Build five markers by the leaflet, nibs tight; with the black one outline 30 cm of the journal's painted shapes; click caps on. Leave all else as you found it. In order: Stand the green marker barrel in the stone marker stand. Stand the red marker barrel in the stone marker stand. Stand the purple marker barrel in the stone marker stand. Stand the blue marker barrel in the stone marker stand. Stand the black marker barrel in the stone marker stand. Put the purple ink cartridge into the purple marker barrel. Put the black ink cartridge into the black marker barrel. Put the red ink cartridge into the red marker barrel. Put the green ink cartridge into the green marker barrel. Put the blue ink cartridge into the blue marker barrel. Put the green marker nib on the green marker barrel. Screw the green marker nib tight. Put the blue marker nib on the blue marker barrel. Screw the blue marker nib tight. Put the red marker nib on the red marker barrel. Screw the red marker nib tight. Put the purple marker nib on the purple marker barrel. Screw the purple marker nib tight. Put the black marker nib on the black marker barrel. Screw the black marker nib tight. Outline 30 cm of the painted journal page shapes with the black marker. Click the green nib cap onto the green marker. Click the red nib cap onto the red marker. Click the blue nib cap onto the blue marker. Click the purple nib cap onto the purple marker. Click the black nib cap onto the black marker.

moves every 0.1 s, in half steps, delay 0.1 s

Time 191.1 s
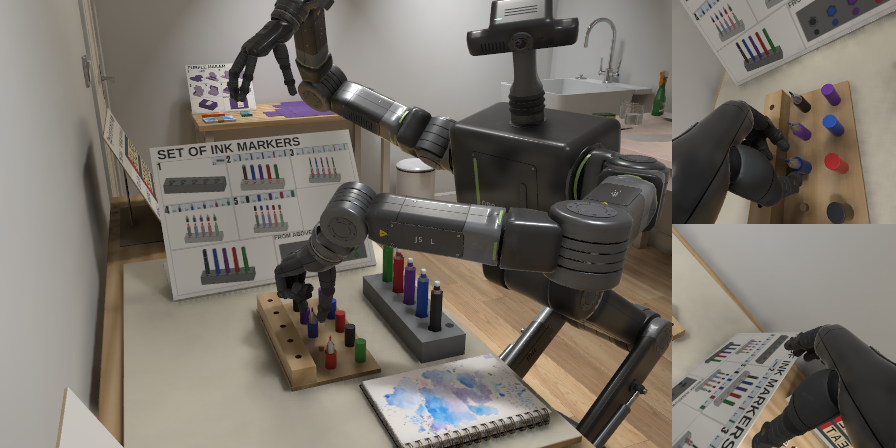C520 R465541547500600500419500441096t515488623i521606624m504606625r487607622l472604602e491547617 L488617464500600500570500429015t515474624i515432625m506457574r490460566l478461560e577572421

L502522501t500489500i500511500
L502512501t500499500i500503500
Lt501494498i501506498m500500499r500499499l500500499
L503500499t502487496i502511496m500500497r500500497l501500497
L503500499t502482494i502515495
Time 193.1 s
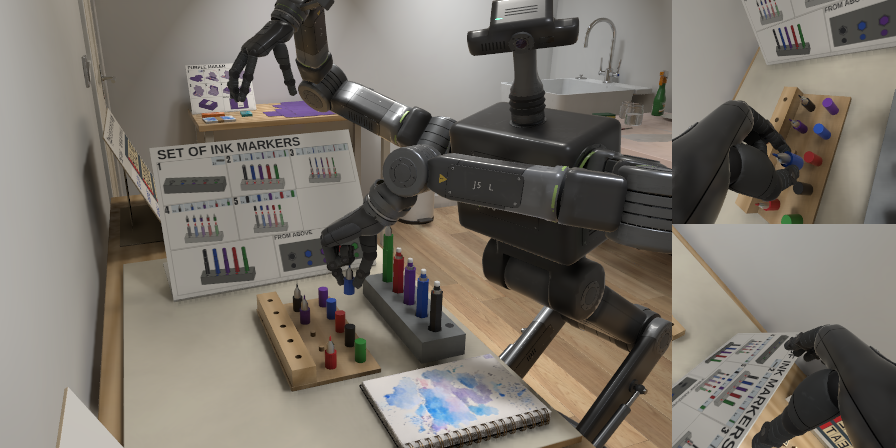C520 R465541547500600500419500441096t515488623i521606624m504606625r487607622l472604602e491547617 L505603465499600500593501463003t515466624i515439625m506455563r490458556l478459551e595556414

L569460504501460498500
L569460504500460500500
L571466505500462500500
L568470505500464500500
L562478504501466498500
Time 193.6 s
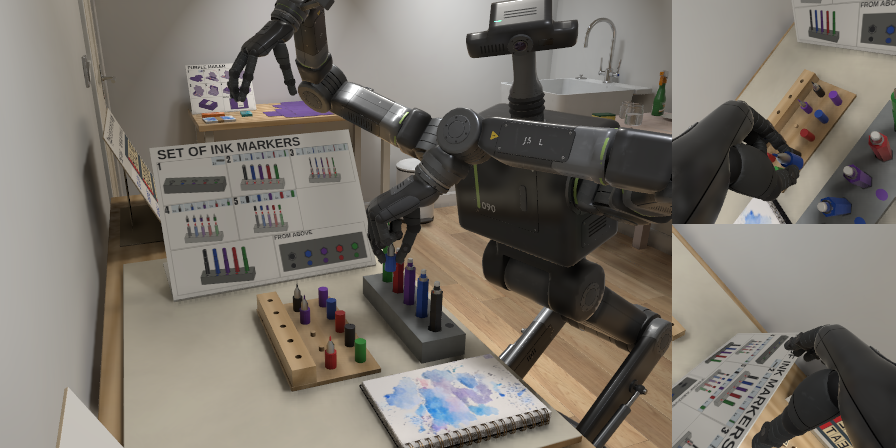C520 R465541547500600500419500441096t515488623i521606624m504606625r487607622l472604602e491548616 L522593466499600500600501497003t515466624i515439625m506455563r490457556l478458551e607546413

L553488504501470498500
L538502502499478497500
L522514501498488499500e505490503
L511516501
hold
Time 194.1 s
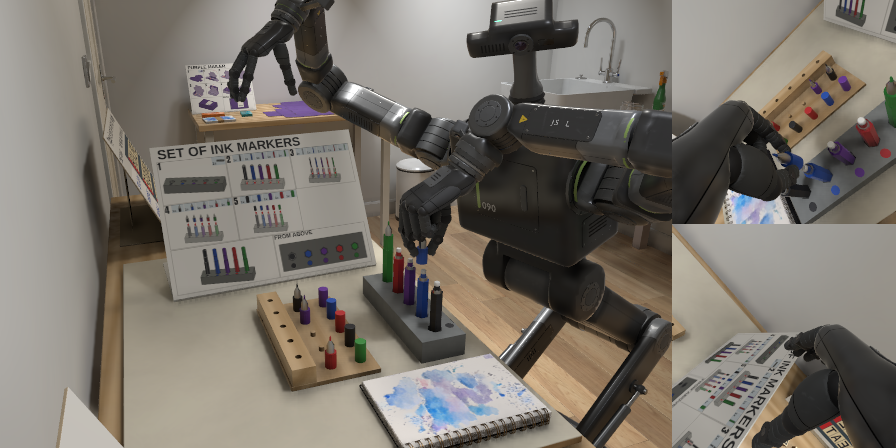C520 R465541547500600500419500441096t515488623i521606624m504606625r487607622l472604602e491547617 L533592467500600499598500520003t515466624i515439625m506455563r490457556l478458551e613542414

hold
hold
hold
L503500499
L503500499503500499500
L503504499
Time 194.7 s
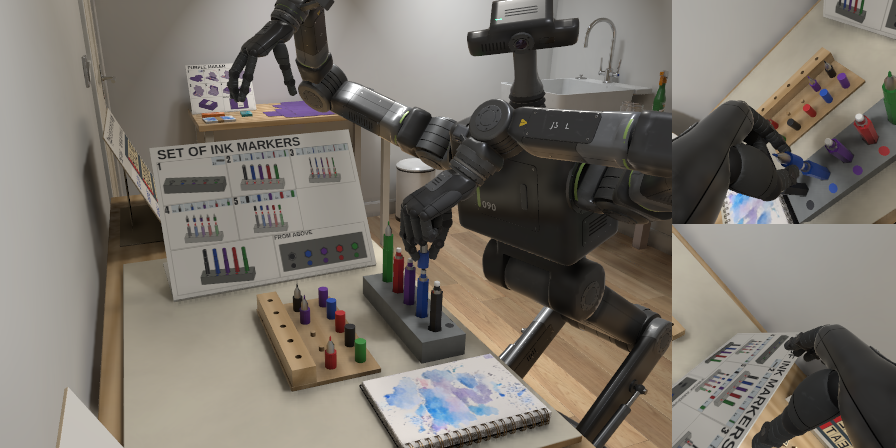C520 R465541547500600500419500441096t515488623i521606624m504606625r487607622l472604602e491547617 L534593467500600499598500520003t515466624i515439625m506455563r490457556l478458551e613542414

L503504499
L503508499
L503508499
L503508499
L502506501
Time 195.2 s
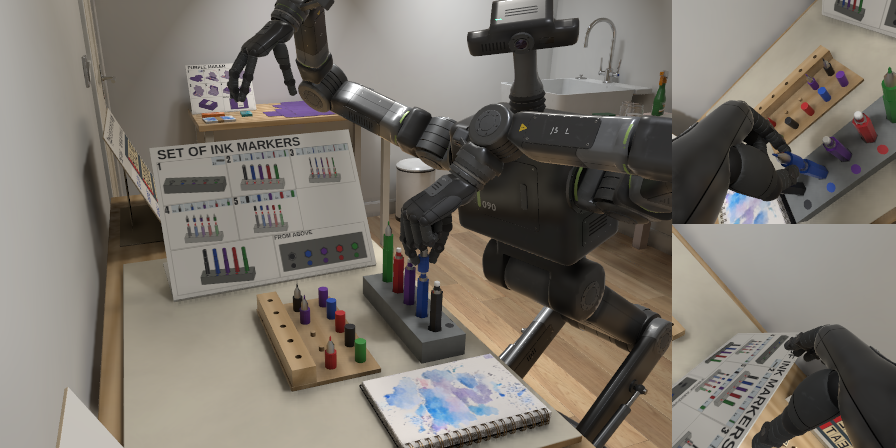C520 R465541547500600500419500441096t515488623i521606624m504606625r487607622l472604602e491547617 L534595467500600501598499520003t515466624i515439625m506455563r490457556l478458551e613543414

L502508501
L502508501
L503508499
L503506499
L503506499
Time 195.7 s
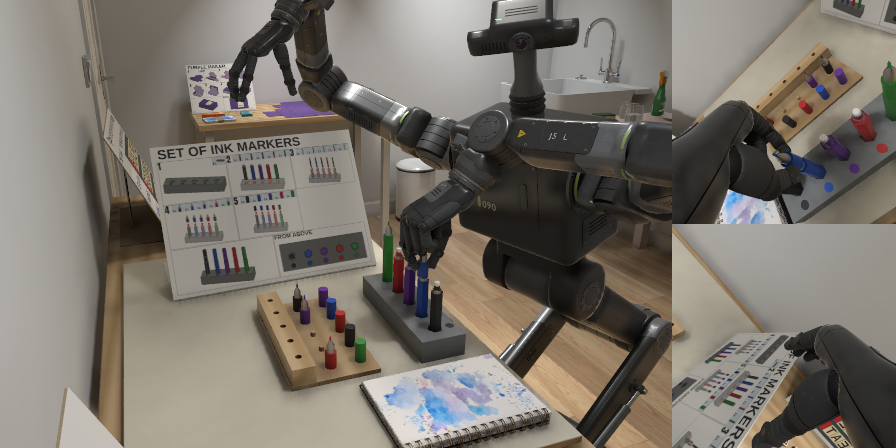C520 R465541547500600500419500441096t515488623i521606624m504606625r487607622l472604602e491547617 L534598467500600501598499520003t515466624i515439625m506455563r490457556l478458551e612544413

hold
hold
hold
L502498501500526500500
L502498501500552500500
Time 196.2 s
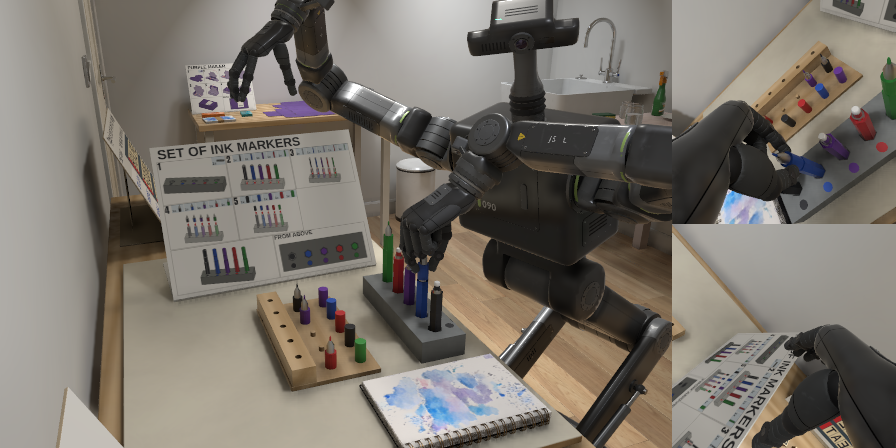C520 R465541547500600500419500441096t515488623i521606624m504606625r487607622l472604602e491547617 L534599467501600500598499518003t515466624i515439625m506455563r490457556l478458551e612545413

L503498499501574503500
L504498497501586503500e528544486
L503498499501594503500e511556483
L500498500500596500500e480580482
L501500498500600500500t500485495i503516494e454590488
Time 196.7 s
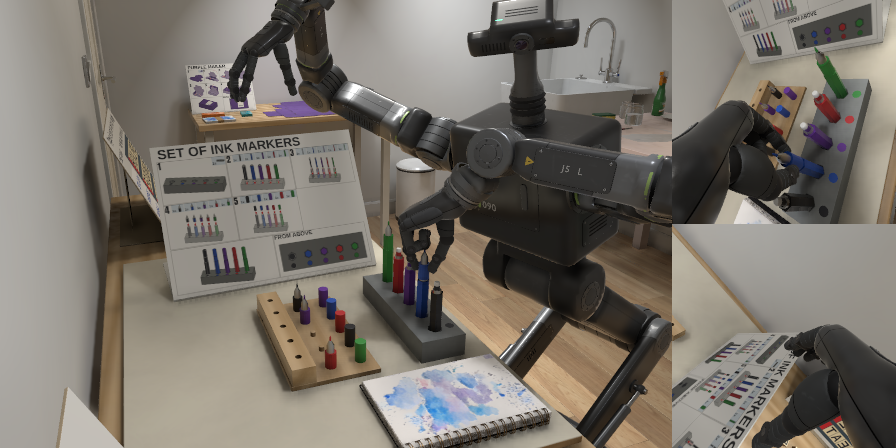C520 R465541547500600500419500441096t515488623i521606624m504606625r487607622l472604602e491547617 L534599467500600500587500451003t515466624i515439625m506455563r490457556l478458551e618555409

L503500499500606500500
L502500501501610503500
L502498501501612503500
L502498501500612500500e406516526
L502498501500612500500e404498534
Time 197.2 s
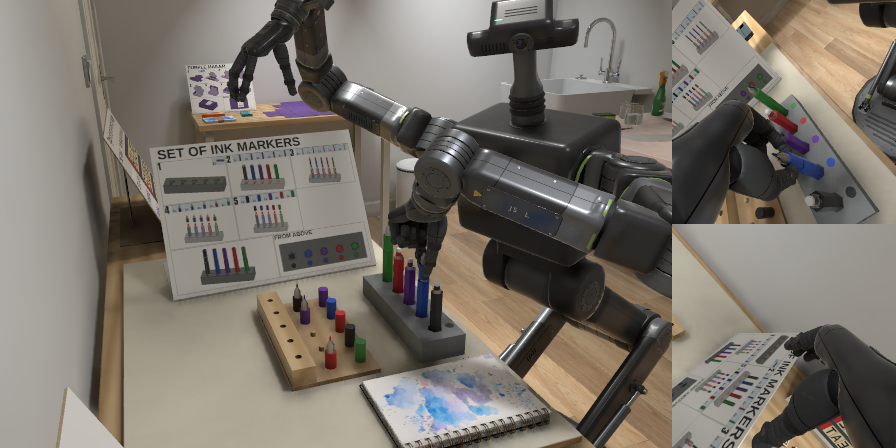C520 R465541547500600500419500441096t515488623i521606624m504606625r487607622l472604602e491547617 L534599466500600501513501401003t514466624i516439625m506455563r490457556l478458551e603570409

L502500501500612500500e407490540
L502498501499614502500e410486547
L502498501497614501500e420458550
L502498501497612501500e435426551
L503498499497612501500e450404554
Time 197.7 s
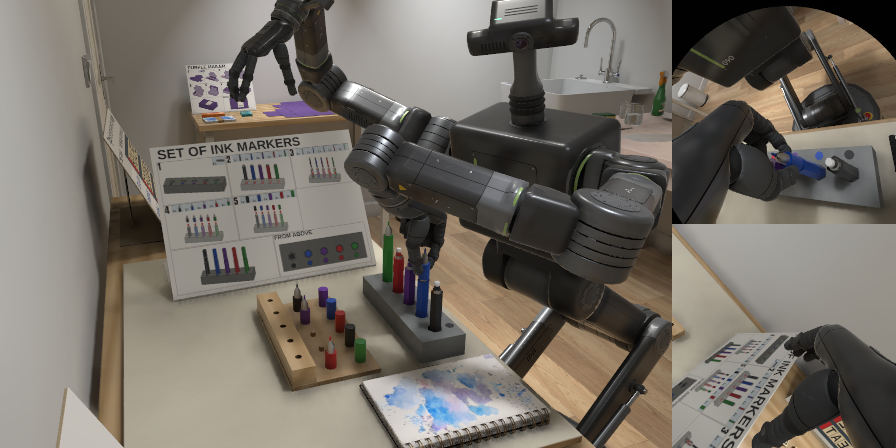C520 R465541547500600500419500441096t515488623i521606624m504606625r487607622l472604602e491547617 L534599467500600501425501434003t514466624i516439625m506455563r490457556l478458551e581568419

L504498497497612501500e464386562
L504498497499604502500e476392560
L504498497499588502500e485418553
L503498499500566500500t501491497i501509497e490454535
L503498499500534500500t500498500i500502500
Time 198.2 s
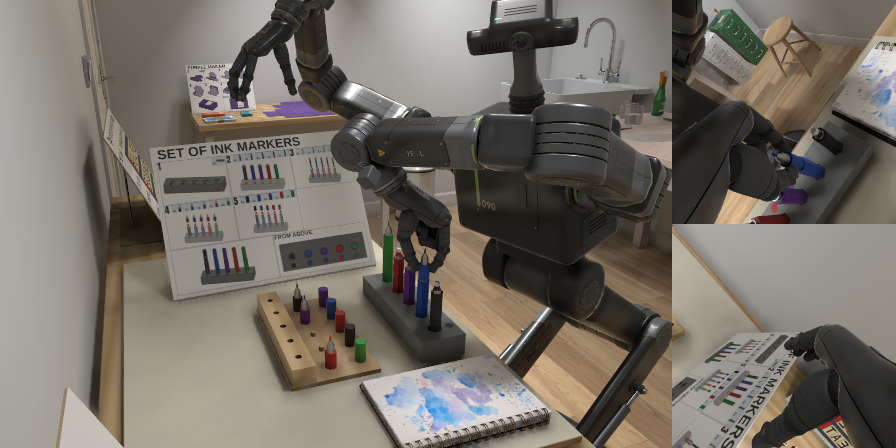C520 R465541547500600500419500441096t515488623i521606624m504606625r487607622l472604602e491547617 L534599467500600500401500515003t514466624i516439625m506455563r490457556l478458551e573543433

L503498499500512500500t500501500i500499500
L503498499t500501500i500499500
L503498499500490500500t500502500i500498500
L503498499500464500500t500502500i500498500e505500496
L503500499500436500500
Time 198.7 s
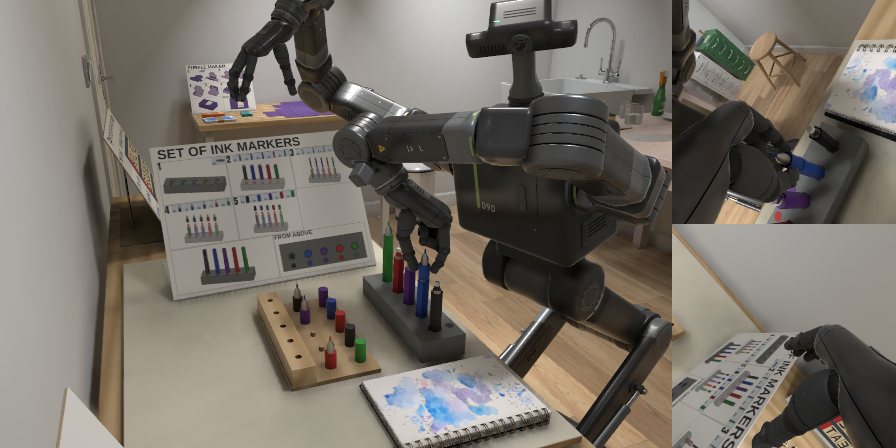C520 R465541547500600500419500441096t515488623i521606624m504606625r487607622l472604602e491547616 L534599467500600501402500520007t514468624i516437625m506455563r490457556l478458551e572541434

L503498499500412500500t500502500m500500501r500500501l500500501e525498479
L503500499500396500500t501502500m500502504r500500503l500501504
L503496499500388500500t501502500i500499500m500502505r500501503l501503504e550496463
L503498499500386500500t501502500m500501507r500502507l500501504
L503496499500386500500i499499500e570524443
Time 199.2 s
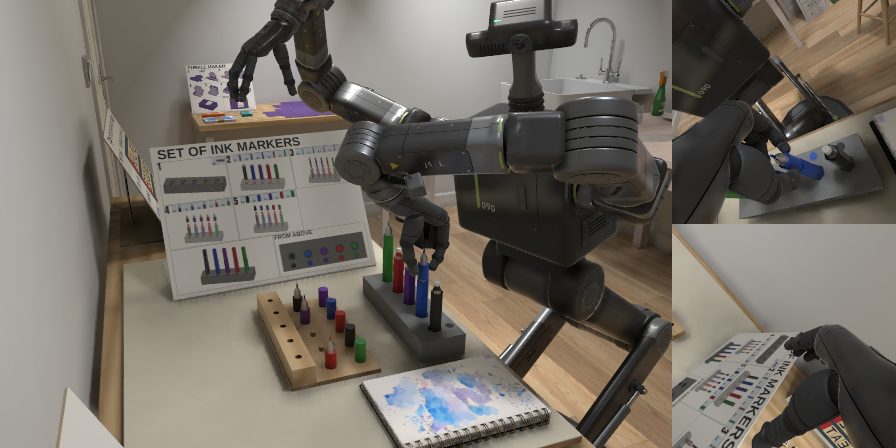C520 R465541547500600500419500441096t515488623i521606624m504606625r487607622l472604602e491547616 L534599467500600500419500441010t515471624i516435625m506457567r490458559l478460554e579541428

L504498500502388501500m500500503r500500504l500500502e581552431
L503498499502388501500m500500502r500500502
L503500499502386501500m500500502r500500502l501500502
L503496499499386502500m500500502e600484475
L504498500499386502500m500500502l500500502e598462492
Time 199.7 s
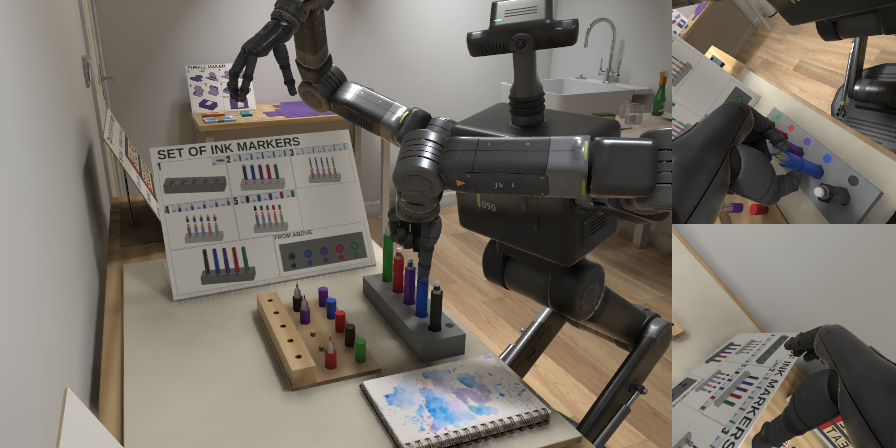C520 R465541546500600500419500441096t515488623i521606624m504606625r487607622l472604602e491547617 L533599466501600500505500400011t515472624i515434625m507457572r490459565l478460557e600546415

L504496502499388502500m500499502
L504498502501392503500e574436523
L502498501501400503500l501500501
L502498501499406502500e534388571
L503496504499422502500
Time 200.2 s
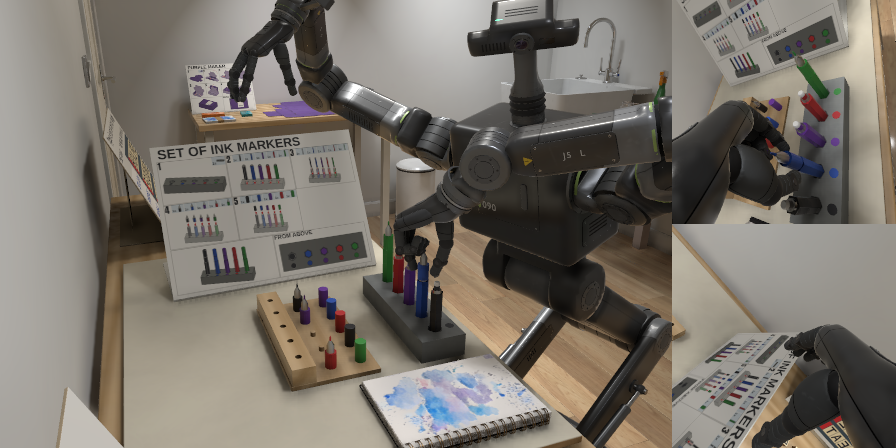C520 R465541547500600500419500441096t515488623i521606624m504606625r487607622l472604602e491547617 L534599466501600501583500444012t515472624i515434625m507456574r490459566l479461559e620533418

L504496502499436502500
L504498500500446500500e493418587
L503498499500450500500e490454556
L503498499500448500500e489480528
L503498499500438500500e482488520
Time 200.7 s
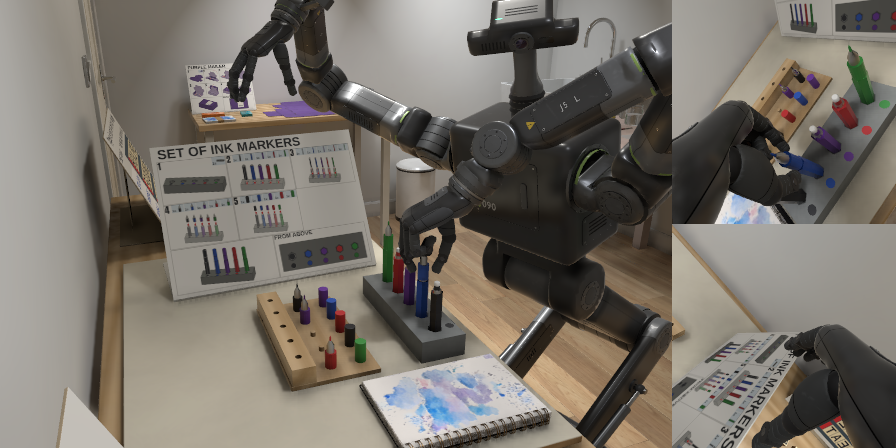C520 R464541547500600500419500441096t515488623i521606624m504606625r487607622l472604602e491547617 L534599467500600500600500494012t515472624i515434625m507456574r490459566l479460559e620510438

L503498499500430500500e472492514
L500498500500422500500e457500508
L500498500500406500500e435508503
L500498500500394500500e410520501
L502498501500388500500e395532500
